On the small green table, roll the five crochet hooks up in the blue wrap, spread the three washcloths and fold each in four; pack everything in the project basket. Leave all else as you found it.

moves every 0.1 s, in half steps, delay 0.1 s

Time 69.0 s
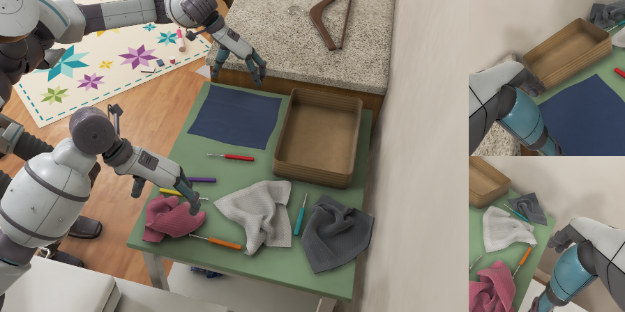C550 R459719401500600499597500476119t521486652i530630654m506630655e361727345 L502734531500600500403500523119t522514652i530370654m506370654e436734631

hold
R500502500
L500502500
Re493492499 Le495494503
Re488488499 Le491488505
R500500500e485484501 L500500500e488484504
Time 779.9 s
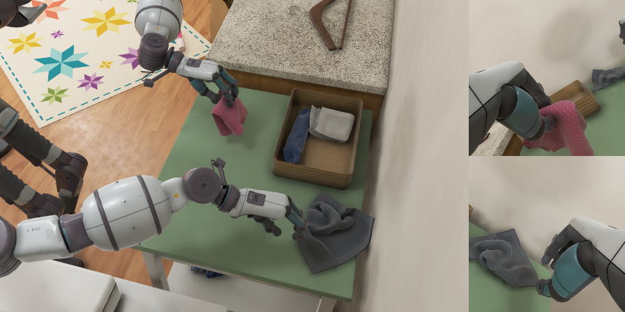C550 R530743393543590489588456480030t521533653i530583655m506583655e377704362 L495729498556581485422558522006t522456652i530431655m506429654e434691628

L547476482497500495500e513496482
L548480479497500495500e516494478
L550486480497500495500e515498476
L553490481499500494500e515498476
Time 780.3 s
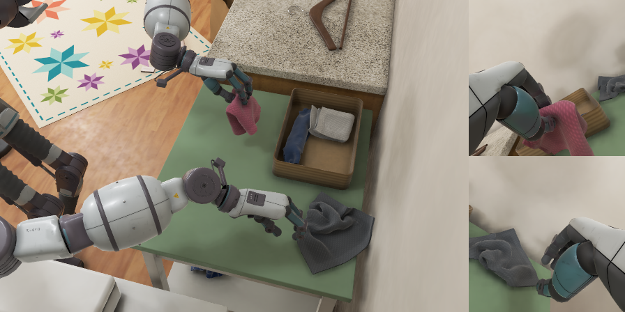C550 R530743393543590489588456480030t521533653i530583655m506583655e377704362 L504725494559579484424561521006t522456652i530430655m506429654e437690624

L553492481e515498476
L553492481498500496500e515498476
L553492481497500495500e514500475
L553494481
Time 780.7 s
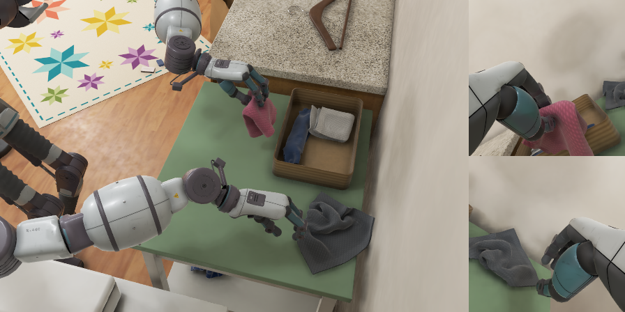C550 R530743393543590489588456480030t521533653i530583655m506583655e377704362 L516723490561578484425563521006t522456652i530430655m506429654e441689618

L553494481500500496500
L553496481500500496500
L551494482497500495500m500507497e514496475
L547494482e512496476
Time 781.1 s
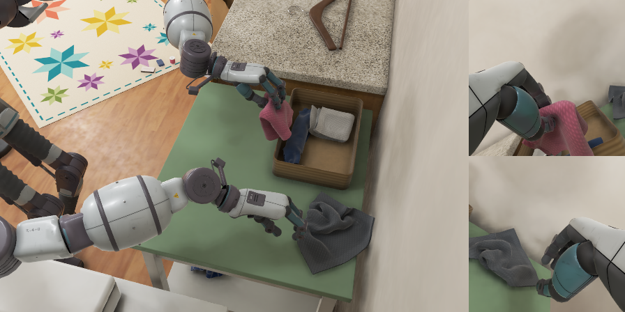C550 R530743393543590489588456480030t521533653i530583655m506583655e377704362 L527721486563576484427565520006t522456652i530430655m506429654e444690612

L540494486498502496500e509500479
L528496489
L518500495
L508498498
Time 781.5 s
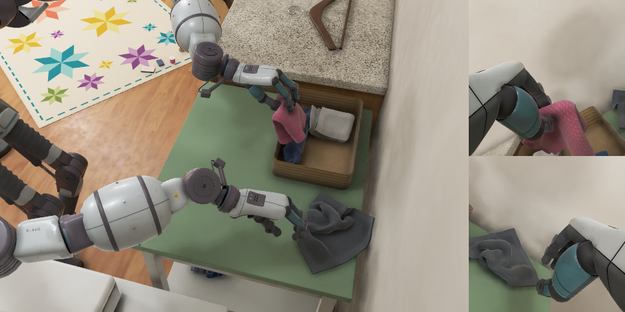C550 R530743393543590489588456480030t521533653i530583655m506583655e377704362 L536721482564575482428567520006t522456652i530430655m506429654e446689608

hold
hold
hold
hold
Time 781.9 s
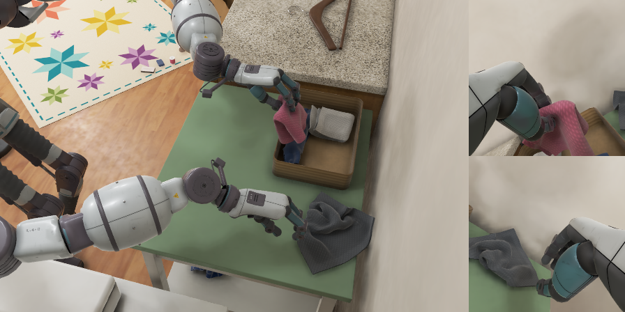C550 R530743393543590489588456480030t521533653i530583655m506583655e377704362 L537720482564574482428567520006t522456652i530430655m506429654e446689607

hold
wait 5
L508500498501500497500
L518500495
L531500490498500496500
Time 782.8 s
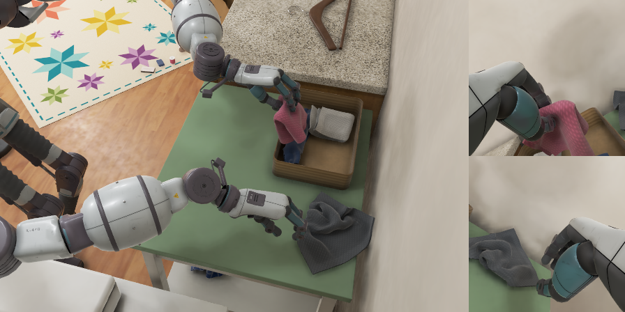C550 R530743393543590489588456480030t521533653i530583655m506583655e377704362 L537720482565574482429567520006t522456652i530430655m506429654e446690607

L542500485497500495500e509504475
L552502483498498492500e512504467
L559500482498498492500e513506464
L559502482498500492500e512512462
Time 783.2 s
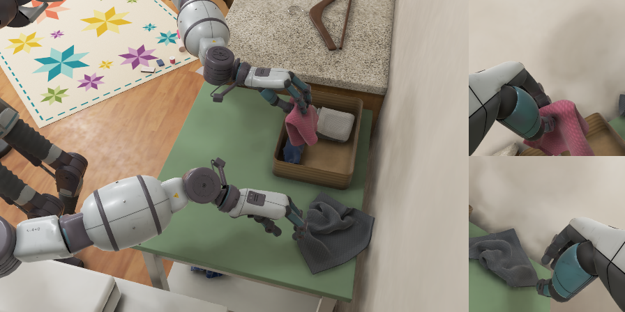C550 R530743393543590489588456480030t521533653i530583655m506583655e377704362 L546720479567572482431570519006t522455652i530430655m506429654e448690602

L557502483498500492500e510512463
L552502483498500492500e508512464
L552504486498500492500e508514464
L552508486497500490500e507516462
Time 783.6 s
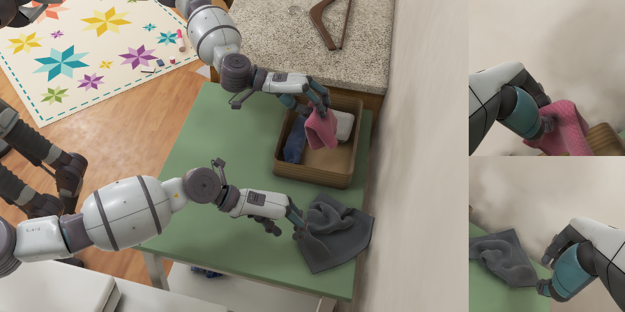C550 R530743393543590489588456480030t521533653i530583655m506583655e377704362 L558721476571568481434573518005t522455652i530430655m506428654e450692594

L552512486
L552516486496500493500
L550520487498500492500
L542524489499500494500
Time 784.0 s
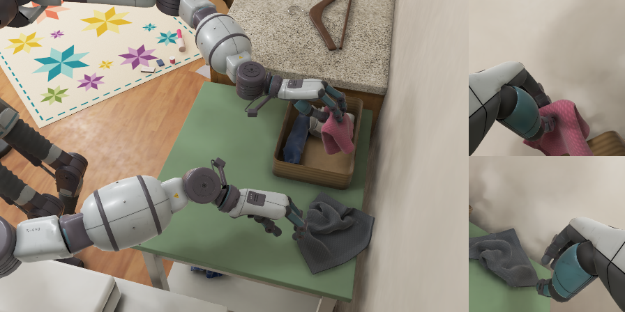C550 R530743393543590489588456480030t521533653i530583655m506583655e377704362 L570723473574565480438576517005t522455652i530430655m506428654e452695585

L536526490497500495500e502516465
L526526493497500495500
L518526495
L514530497
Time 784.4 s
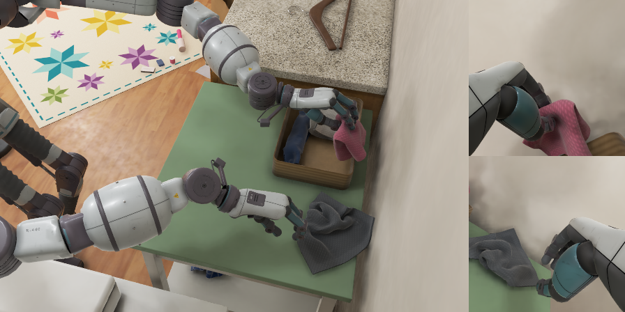C550 R530743393543590489588456480030t521533653i530583655m506583655e377704362 L578728471576562480440579516005t522455652i530430655m506428654e452699578

L512534498
L509536500
L505534497
L502532499e498512488
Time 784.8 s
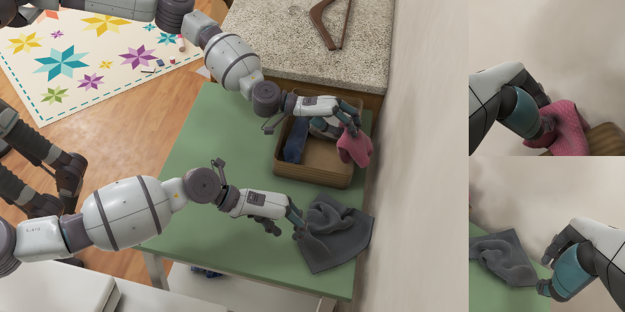C550 R530743393543590489588456480030t521533653i530583655m506583655e377704362 L581735470576561480441579516005t522455652i530430655m506428654e451704574

L500530500
L496526502500500500500
L492526502501500502500
L490520503502500504500
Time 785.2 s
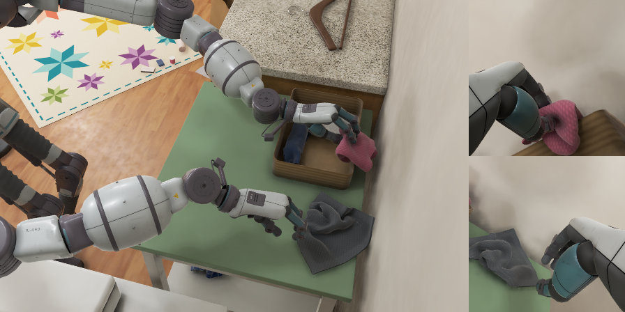C550 R530743393543590489588456480030t521533653i530583655m506583655e377704362 L580742470576561479441579516005t522455652i530430655m506428654e451707572

L488514504502500504500
L484510504501500506500
L482506505501500506500
L480504504502500508500
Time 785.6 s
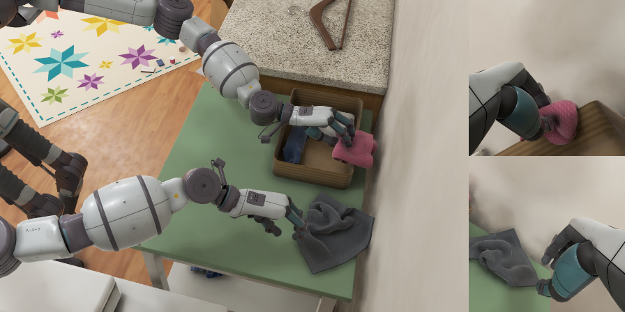C550 R530743393543590489588456480030t521533653i530583655m506583655e377704362 L578745471575563480439577517005t522455652i530430655m506429654e450708574

L478504505503500510500
L479502507503500510500
L479504507503500510500e504482520
L478506505503500510500e503482519
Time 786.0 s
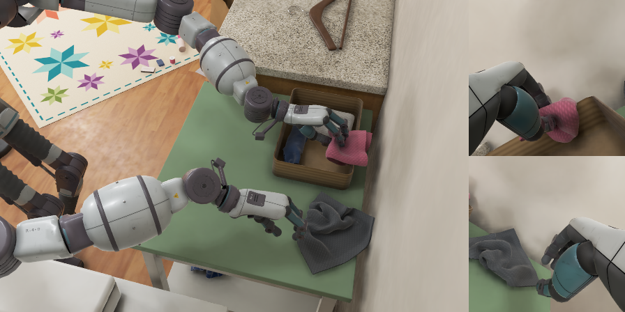C550 R530743393543590489588456480030t521533653i530583655m506583655e377704362 L573746472570569481434573518005t522455652i530430655m506429654e450706578

L480506506503500510500e502484517
L483506507503500510500
L482510505504500512500
L481510503503500514500
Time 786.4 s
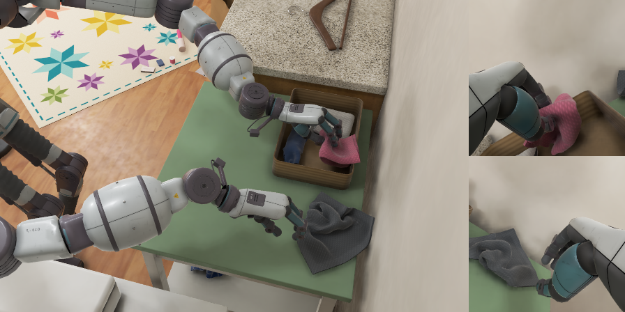C550 R530743393543590489588456480030t521533653i530583655m506583655e377704362 L569747473566573483429568519005t522456652i530430655m506429654e451703582

L482510505503500514500
L483512507505500513500
L485514506505500513500
L488514504504500512500
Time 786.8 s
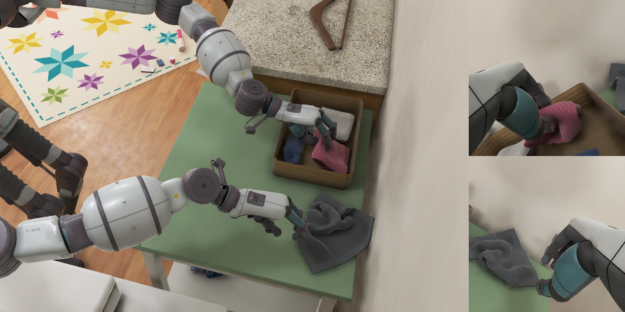C550 R530743393543590489588456480030t521533653i530583655m506583655e377705362 L565750474558580485423560521005t522456652i530431655m506429654e451700584

L492514502503500510500
L494514501501500506500
L496512500500500504500e502492499
L498510501e503492496
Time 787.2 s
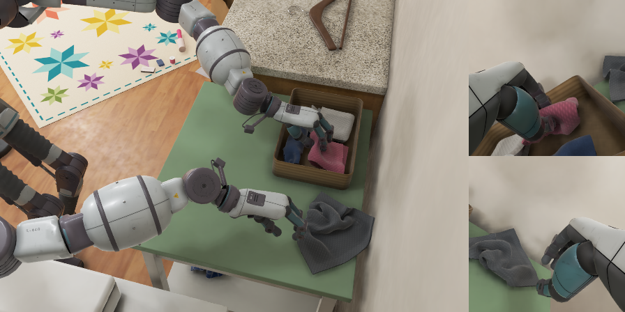C550 R530743393543590489588456480030t521533653i530583655m506583655e377705362 L562753475553584486419555522005t522456652i530431655m506429654e451699584

L500502500501500502500e501496497
L500504500
hold
hold
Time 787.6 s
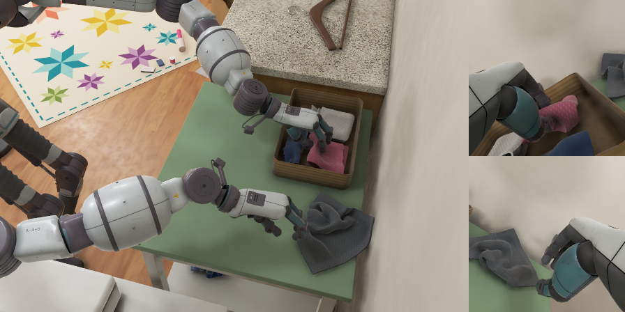C550 R530743393543590489588456480030t521533653i530583655m506583655e377704362 L562755475552584486418553522005t522456652i530431655m506429654e451699584

hold
L498498501501502502500
L496498500
L492496502501500506500
L488498504502500508500
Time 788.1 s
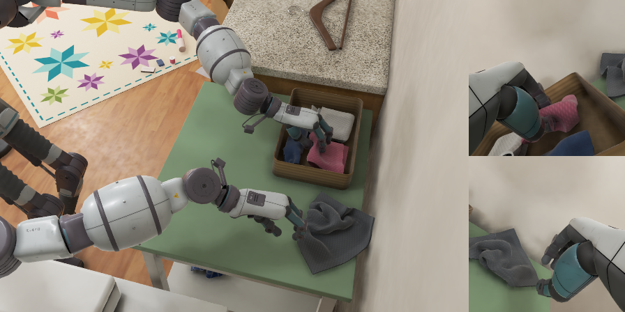C550 R530743393543590489588456480030t521533653i530583655m506583655e377704362 L562755475551585486418553523005t522456652i530431655m506429654e451698584

L487494505502502508500
L483496502503502510500
L486492503503500510500
L490494503502500508500
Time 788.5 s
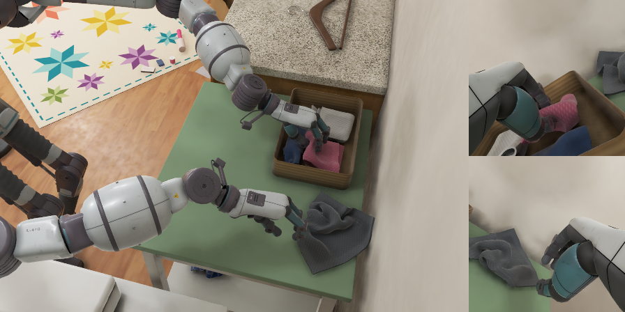C550 R530743393543590489588456480030t521533653i530583655m506583655e377704362 L559754476546588487415548524005t522456652i530431655m506430654e452695586

L495496503501500506500t502478492
L496498500
L498498501501500502500
hold
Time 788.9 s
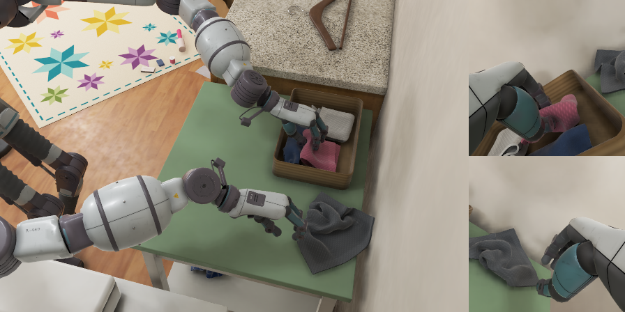C550 R530743393543590489588456480030t521533653i530583655m506583655e377704362 L557753476542590488413544524005t522456653i530431655m506430654e452693586

hold
hold
L499500498t502480493i499515494m500505497
L499498498499498498500t501488497i499507497m500502499
L501498497t500501500i500496499m500495500
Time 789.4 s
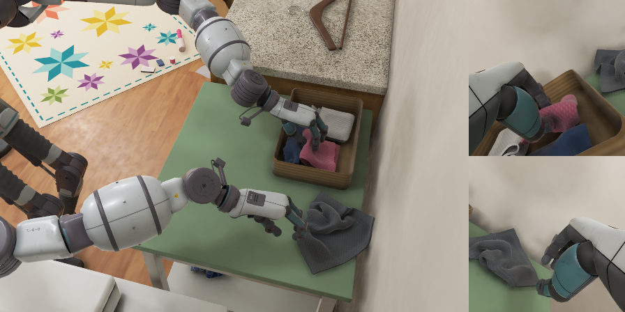C550 R530743393543590489588456480030t521533653i530583655m506583655e377704362 L557753476542590488413544524006t522456653i530431655m506429653e452693586

L502498499500500500500t499501501i500496500m500497501
L503496501t499505501i500494500m500495501
L502494499
L500494500t500506500i500494500m500495500
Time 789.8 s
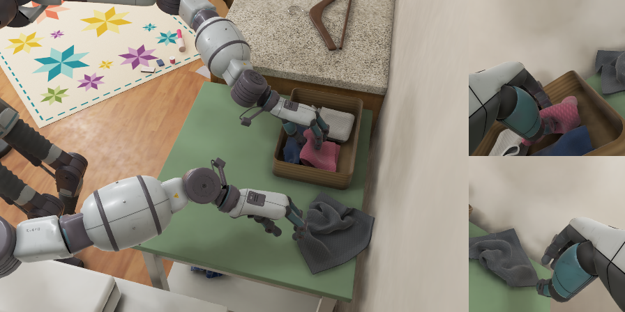C550 R530743393543590489588456480030t521533653i530583655m506583655e377704362 L557752476542590488413544524016t521460654i530424655m506424655e452693586

L497492499t500501500i500500499m500500499
L494490501t500502500i500498500m500498500e501488506
L490486503t500500499i500499500m500499500
L488482504t500503499i500496500m500495500
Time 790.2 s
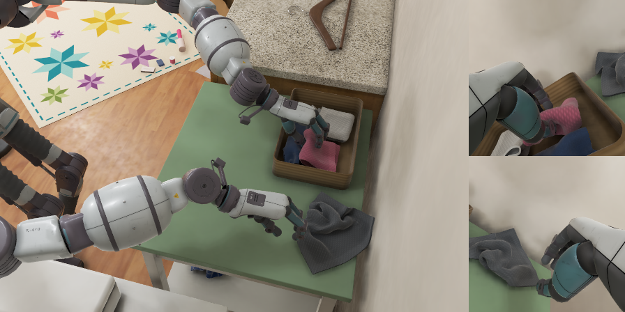C550 R530743393543590489588456480030t521533653i530583655m506583655e377704362 L556751476543590488413544524022t521463654i530421654m506421654e452692587

L486480503t500500499i500499500m500499500
L483476502t500503500i500497500m500497500
L484472504
L482468505t500506500i500495500m500495500
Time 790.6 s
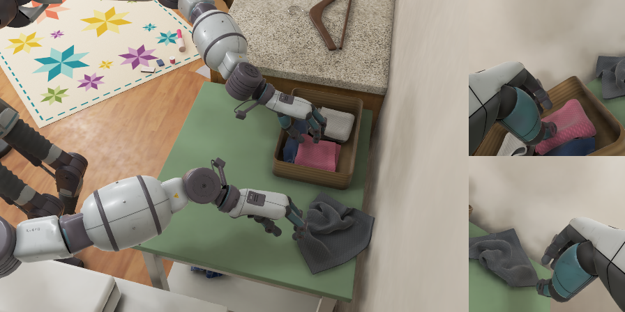C550 R530743393543590489588456480030t521533653i530583655m506583655e377704362 L553746477543590488413544524027t521465653i530418654m506418654e452690589

L482466505t500502500i500499500m500498500e500476516
L486468503t500504500i500496500m500496500
L489472501t501506500i500494500m500494500
L494486501t501509500i500491500m500491500
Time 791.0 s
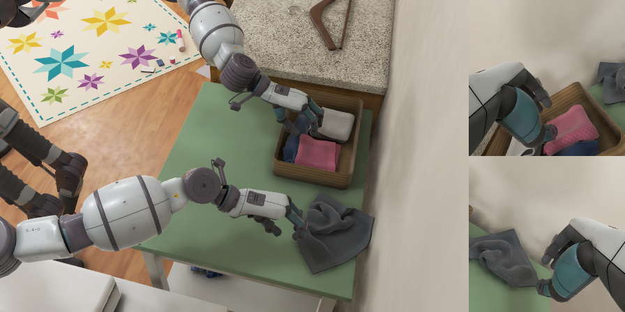C550 R530743393543590489588456480030t521533653i530583655m506583655e377704362 L550739478543590488413544524035t521470653i530414654m506414654e452686593

hold
hold
hold
L503502501t500497500i500502500m500502500
L506504499t500493500i500505500m500506500
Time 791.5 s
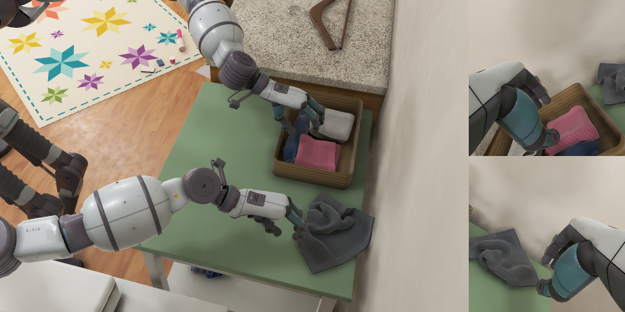C550 R530743393543590489588456480030t521533653i530583655m506583655e377704362 L549738478542590488413544524051t522477653i530406655m506406655e452685593

L512506498t500490500i500509500m500509500
L517508498t500489500i500510500m500510500
L523512497501500502500t500491500i500511500m500511500
L525514496t500491500i500511500m500511500
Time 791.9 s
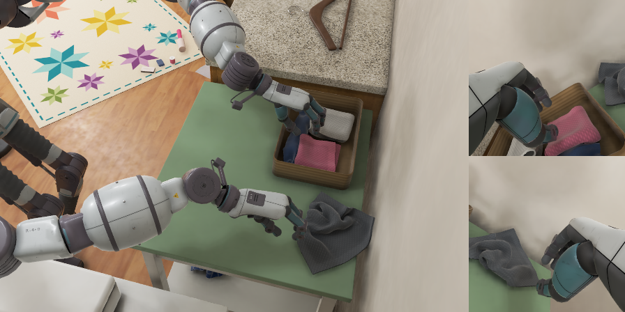C550 R530743393543590489588456480030t521533653i530583655m506583655e377704362 L552739478542590488413544524033t522468653i530415655m506415655e452686592

L528514497t499500500i500502500m500501500e504500482
L527514499500500500500t500492498i500506498m500503499
L526512498t499500500i500502500m500503500
L525514496499500503500t500498501m500504500
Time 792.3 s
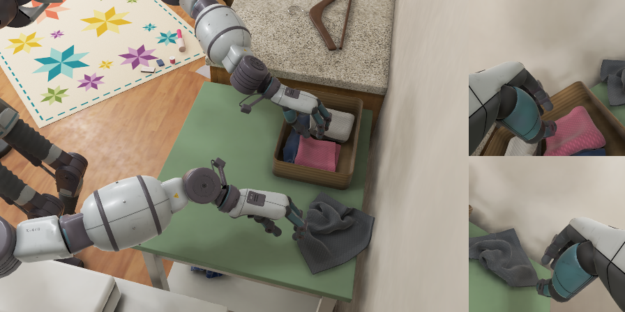C550 R530743393543590489588456480030t521533653i530583655m506583655e377704362 L557742477541590489413543524018t522461653i530423654m506422654e453686588

L528512497t500503501i500498501m501500500
L529512498t501491498i500506498m500503499
L526514498500500500500t500499500i500501500m500501500
L525514496t500497500i500502500
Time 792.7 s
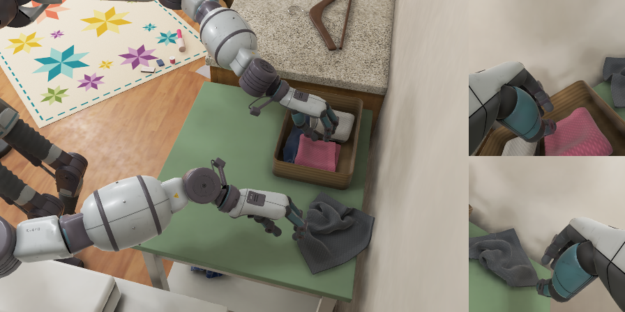C550 R530743393543590489588456480030t521533653i530583655m506583655e377704362 L563745476540591489412542524013t522459653i530426654m506425654e454687583

L526514498501500502500t501492498i500505499m500502499e504498478
L524516498t500499500i500501500m500502500e504498478
L521518498m499500500
L518524500t500495499i500503499m500502500
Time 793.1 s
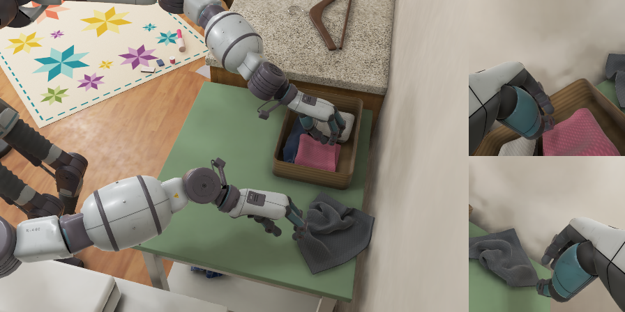C550 R530743393543590489588456480030t521533653i530583655m506583655e377704362 L568748476539591489412540524002t522452652i530431653m506428654e455688578

L515526499t499502501i500499501m500500501
L512526498t500501500i500499500m501500500
L511524499t500494498i500504499m500503499
L510520502t500501501i500501500m500501500
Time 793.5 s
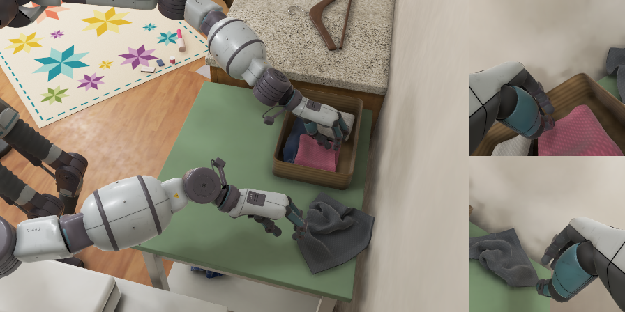C550 R530743393543590489588456480030t521533653i530583655m506583655e377704362 L572753475539592489412540524005t522454652i530429654m506428654e454691575

L507516501t500498500i500501500m500501500
L504510498t501493498i500505498m500503499
Lt500502501i500499501m500500501
hold
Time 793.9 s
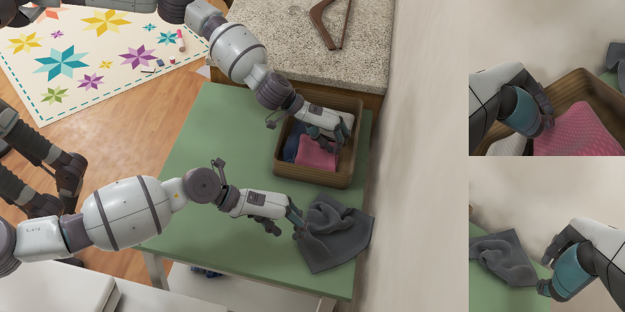C550 R530743393543590489588456480030t521533653i530583655m506583655e377704362 L573757475539592489412540524000t522450652i530433653m506431654e454693573

Lm500498501
L501500502i500499500
hold
hold
